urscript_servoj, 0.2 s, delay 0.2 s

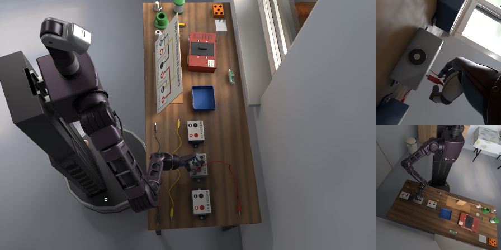R joints 9 59 -71 101 -54 -74 50, 389 -361 80, 48 -83 -30, 87 49 3, 11, tips 14 22 90, 14 56 92, 5 36 59, -9 35 51, -18 33 47. Torso joints 725. Base. Camera 90 -630 1503, 22 31 -92, 90 -43 7
servoj([0.1583, 1.0326, -1.2438, 1.7700, -0.9453, -1.2837, 0.8731])
rq_move(219)
set_thumb([0.014, 0.022, 0.090])
set_index([0.014, 0.056, 0.092])
set_middle([0.005, 0.036, 0.059])
set_ring([-0.009, 0.035, 0.051])
set_little([-0.018, 0.033, 0.047])
set_torso([0.725])
set_base([0.000, 0.000, 0.0000])

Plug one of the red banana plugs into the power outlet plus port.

servoj([0.1209, 1.0504, -1.1885, 1.8197, -0.9414, -1.2793, 0.8361])
rq_move(221)
set_thumb([0.014, 0.023, 0.090])
set_middle([0.005, 0.037, 0.063])
set_ring([-0.009, 0.034, 0.055])
set_little([-0.018, 0.033, 0.048])
